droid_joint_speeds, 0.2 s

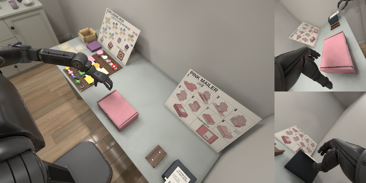R joints -32 34 13 69 12 54 28, 337 -499 90, 87 0 -50, 50 0 87, 32, tips 13 17 104, 17 62 105, 3 62 105, -11 63 102, -23 65 92. L joints 30 51 -53 112 60 -48 -11, 447 131 152, 4 -6 -100, -54 84 -7, 81, tips 12 8 104, 18 -87 105, 4 -87 105, -11 -88 102, -23 -86 87. Torso joints 862. Base. Camera 233 -365 858, 41 39 -82, 74 -67 5

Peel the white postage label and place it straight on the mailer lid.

[0.33, -0.04, -0.11, -0.29, -0.05, 0.09, -0.03, 0.73, -0.004, 0.005, -0.001, 0.000, -0.005, -0.001, 0.000, 0.001, -0.001, 0.000, 0.000, 0.000, 0.000, 0.000, 0.000, 0.00, 0.01, 0.00, 0.01, 0.00, 0.00, 0.00, 0.01, 0.000, 0.000, 0.000, 0.000, 0.000, 0.000, 0.000, 0.000, 0.000, 0.000, 0.000, 0.000, 0.000, 0.000, 0.000, 0.000, 0.000, 0.000, 0.00]
